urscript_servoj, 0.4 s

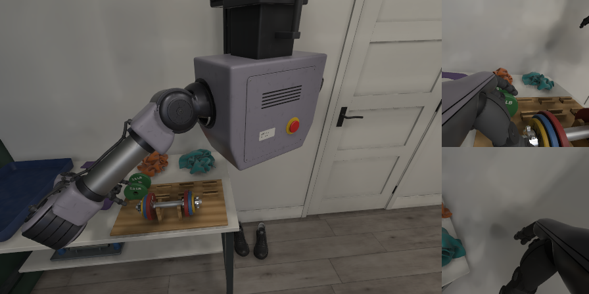R joints 23 17 135 17 -106 6, 498 -312 1231, 22 -5 -97, 97 11 21, 96, tips 15 -12 123, 26 105 124, 5 106 125, -16 106 122, -40 102 103. L joints -15 58 90 124 -56 -36, 366 384 973, -15 -71 -69, -93 33 -14, 61, tips 15 5 124, 25 -98 126, 5 -44 74, -11 -40 66, -27 -38 60. Torso joints 594. Base. Camera -424 364 1590, 75 -43 -51, -51 -86 -2
servoj([0.4012, 0.2960, 2.3485, 0.2976, -1.8527, 0.1009]) # right
rq_move(0) # right
set_thumb([0.015, -0.012, 0.123]) # right
set_index([0.026, 0.105, 0.124]) # right
set_middle([0.005, 0.106, 0.125]) # right
set_ring([-0.016, 0.106, 0.122]) # right
set_little([-0.040, 0.102, 0.103]) # right
servoj([-0.2623, 1.0165, 1.5748, 2.1705, -0.9845, -0.6364]) # left
rq_move(94) # left
set_thumb([0.015, 0.005, 0.124]) # left
set_index([0.025, -0.098, 0.126]) # left
set_middle([0.005, -0.044, 0.074]) # left
set_ring([-0.011, -0.040, 0.066]) # left
set_little([-0.027, -0.038, 0.060]) # left
set_torso([0.594])
set_base([0.000, 0.000, 0.0000])

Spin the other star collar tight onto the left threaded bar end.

servoj([0.4021, 0.2941, 2.3482, 0.2948, -1.8540, 0.0984]) # right
servoj([-0.2874, 1.0676, 1.6097, 2.2243, -0.9541, -0.6316]) # left
rq_move(92) # left
set_thumb([0.015, 0.006, 0.124]) # left
